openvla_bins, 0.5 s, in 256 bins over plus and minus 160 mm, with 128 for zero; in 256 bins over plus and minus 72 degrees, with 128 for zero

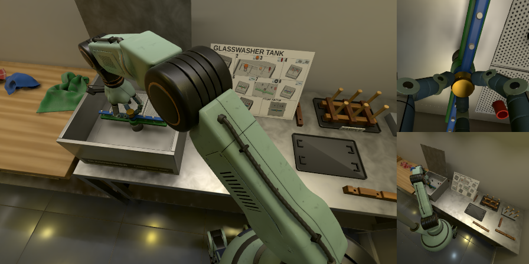R -256 -76 704, 0 53 85, 44 -76 47, 25, tips 0 -20 146, 18 10 146, -19 10 146. Base. Head -8 58. Camera 736, 0 -53 -85

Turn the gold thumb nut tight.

128 128 128 128 183 216 19 128 130 127 127 127 127 130 127 127 128 128 128 128 128
